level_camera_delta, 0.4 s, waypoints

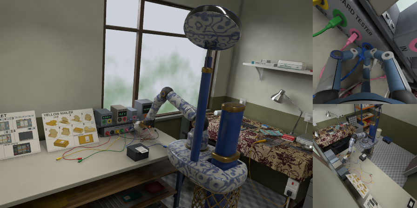R -146 773 1946, -53 55 64, 63 -24 74, 9, tips 0 -17 145, 5 2 140, -10 12 144. Base. Camera 818, 2 26 97, 100 -9 0

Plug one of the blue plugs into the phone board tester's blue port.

R496500505500500500491t500511495i497499498m510488493 B500500500
